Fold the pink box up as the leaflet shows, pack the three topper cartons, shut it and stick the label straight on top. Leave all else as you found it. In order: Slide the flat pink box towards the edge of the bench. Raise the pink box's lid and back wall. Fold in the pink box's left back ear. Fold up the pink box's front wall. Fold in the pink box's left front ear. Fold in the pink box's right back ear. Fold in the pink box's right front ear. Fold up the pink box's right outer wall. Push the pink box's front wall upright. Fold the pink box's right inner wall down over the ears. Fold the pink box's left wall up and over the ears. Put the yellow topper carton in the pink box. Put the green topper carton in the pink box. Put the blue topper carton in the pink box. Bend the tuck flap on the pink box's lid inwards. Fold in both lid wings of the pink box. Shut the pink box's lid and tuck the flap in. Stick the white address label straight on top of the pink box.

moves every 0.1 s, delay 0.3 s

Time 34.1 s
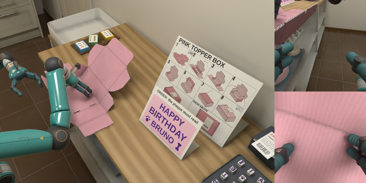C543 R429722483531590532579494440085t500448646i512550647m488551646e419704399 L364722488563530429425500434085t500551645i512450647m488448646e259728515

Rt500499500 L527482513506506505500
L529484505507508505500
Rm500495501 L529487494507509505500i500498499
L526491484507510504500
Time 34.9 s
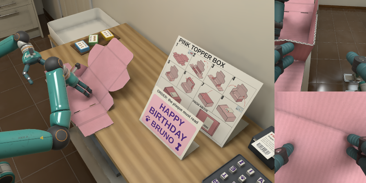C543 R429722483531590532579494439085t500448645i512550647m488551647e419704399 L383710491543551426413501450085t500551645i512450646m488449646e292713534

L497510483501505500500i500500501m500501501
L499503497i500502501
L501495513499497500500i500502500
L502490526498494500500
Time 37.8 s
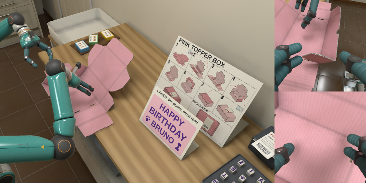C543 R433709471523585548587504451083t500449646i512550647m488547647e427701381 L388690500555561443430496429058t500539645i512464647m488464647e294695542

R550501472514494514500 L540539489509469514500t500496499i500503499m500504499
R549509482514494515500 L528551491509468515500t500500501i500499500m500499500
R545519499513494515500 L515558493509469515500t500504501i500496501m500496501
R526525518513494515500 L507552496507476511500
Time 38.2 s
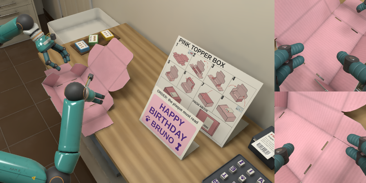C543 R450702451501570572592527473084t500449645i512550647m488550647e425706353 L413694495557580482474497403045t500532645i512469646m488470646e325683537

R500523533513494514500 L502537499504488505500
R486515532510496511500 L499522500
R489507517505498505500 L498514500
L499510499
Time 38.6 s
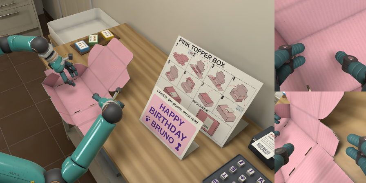C543 R464709450482554582586549487084t500449645i512550647m488550647e424710358 L419714493543590510510506401049t500534645i512467646m488468647e336687529

L500509499
L500508500500500501500
hold
L500508501
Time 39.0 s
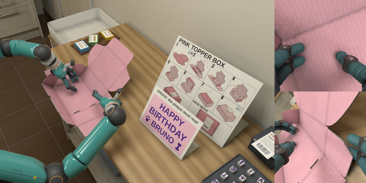C543 R460712459474544586582558496084t500449645i512550647m488550647e422714365 L419721493542590513513508401049t500534645i512467646m488467647e336690528

Lt500502501
hold
hold
hold
R502501501 Lt500503501
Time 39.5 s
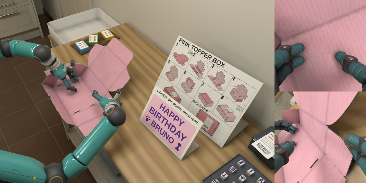C543 R460712459474544586582558496084t500449645i512550647m488550647e422714365 L419721493542590512513508401049t500533645i512467646m488467646e336690528

hold
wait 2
R489496494500496495500 L500511500
R477491487500491490500 L500513500t500504501
R471490485501489488500
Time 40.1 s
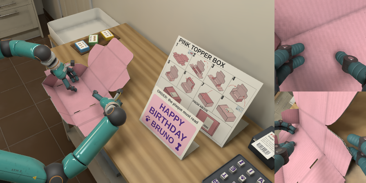C543 R460712459474544586582558496084t500449645i512550647m488550647e422714365 L419721493543590512513507401049t500533645i512467646m488467646e336690528

R469491489502489488500 L500513501t500504502m500501501
R469491498502490489500 Lt500505502
R471492508501492491500 Lm500502501
R476495519500495492500
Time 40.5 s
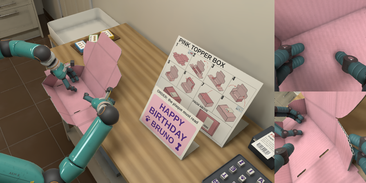C543 R450709454470547583589545506085t500449645i512551646m488552646e421715360 L419721493543589512513507401049t500533645i512467646m488466646e336691528

R482499527499498493500i500497500
R489503532499501494500 Lt500506501
R495508534499502494500i500496500
R501513533500503494500i500497501
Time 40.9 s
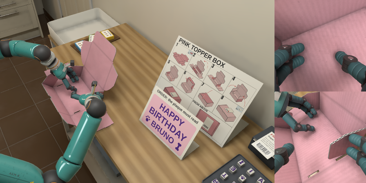C543 R439706458469551580593532515086t500449645i512553646m488551647e420716360 L419721493543589512513507401049t500533645i512467646m488467647e336691528

R505515530501505495500
R505511518501504497500i500500501 Lt500506502
R503503504500501499500i500501500
R502493484500498502500
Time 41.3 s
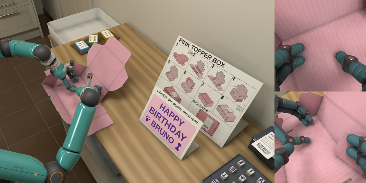C543 R437710472477555581596524511083t500449645i512549647m488550646e420716368 L419721493543589512513507401049t500534645i512467646m488467647e336690528

R503486468500496505500m500501500
R506485460500496507500
R509487459500496507500i500501500
R513493457501497505500 Lt500507501m500501500
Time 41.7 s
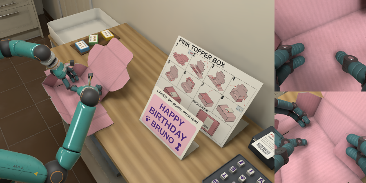C543 R438708468476554581596525512084t500449645i512550647m488550647e420716366 L419721493543589512513507401049t500534646i512467646m488467647e336690528

R516498455503498503500
R511505451506497500500
R503510449508496497500e480516463
R490512451508496495500e473521463
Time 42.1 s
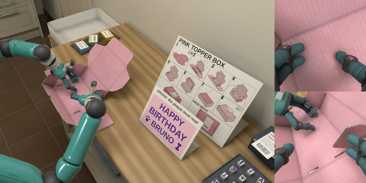C543 R442704450469550581593532516084t500449645i512550647m488550647e420715354 L419721493543589512513507401050t500534646i512467646m488467647e336691528

R478512455508497494500
R467512460508497494500
R462511465508496495500
R459511469508495495500
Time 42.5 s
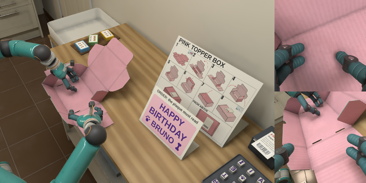C543 R439708431468544584594524523084t500449645i512550647m488550647e412721342 L419721493543589512513507401050t500534645i512467646m488467646e336691528

R457513473508496495500
R459518486509496495500e451523489
R465521501508496495500e459522501 Lm500500501
R479516518504495495500e484514511 Lt500507501
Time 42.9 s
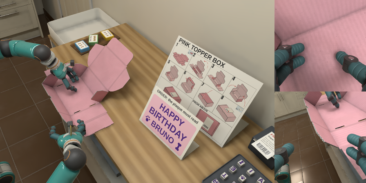C543 R421712416467536587594512531084t500449645i512550647m488550647e394730327 L419721493543589512513507401050t500534645i512467646m488467646e336691528

R494506530500495495500
R511495531495495495500
R521489525491495495500
R522486525490493495500
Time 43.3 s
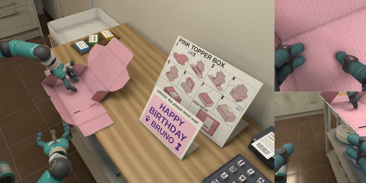C543 R408719421464532588593501538084t500449645i512550647m488550647e381739329 L419721493543589512513507401050t500534645i512467646m488467646e336691528

R516485527491492496500 Lt500507502m500499501
R505487529493490496500
R495490530494489496500
R485496527495489496500
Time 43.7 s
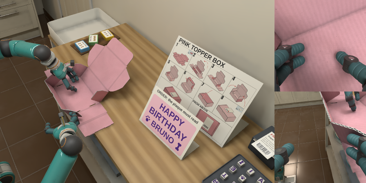C543 R416714430459544580589500545084t500449645i512550647m488550647e397732335 L419721493543589512513508401050t500534645i512467646m488467647e336691528

R477502522496490497500i500502499e510497526
R473509514497491499500
R473513508499491499500
R483510504
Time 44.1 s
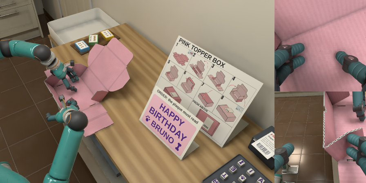C543 R410711442449554568580500560084t500449645i512551647m488550647e412725350 L419721493543589512513507401050t500534646i512467646m488467647e336691528

R497503501i500499500
R513495496500502501500m500499500
R524489491500505501500
R529488486501507502500
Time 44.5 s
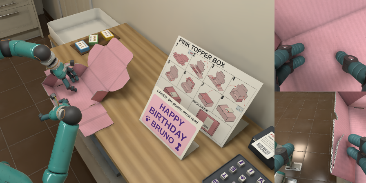C543 R402715444445555563575500566085t500449645i512552646m488551646e410727353 L419721493543589512513507401050t500534646i512467646m488467647e336691528

R530490482502508502500
R529494478502509502500 Lt500507501
R526497476502508502500 Lm500498500
R516499484502505501500
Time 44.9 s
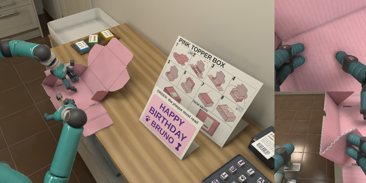C543 R413710438450553569581500559084t500449645i512551646m488551646e412724348 L419721493543589512513507401050t500534646i512467646m488467647e336691528

hold
Lm500499501
hold
hold
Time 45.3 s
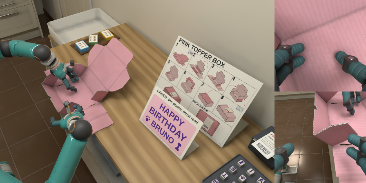C543 R420709431455550574585500552084t500449645i512551646m488551646e410724341 L419721493543589512513507401049t500533645i512467646m488467646e336691528

hold
R512498489501507492500t500508500i500490500m500491500e494501488
R522497477503514483500t500511500i500487500m500487500
R526501471504517479500i500487500m500488500
R525508473504517479500t500507500i500489500m500489500
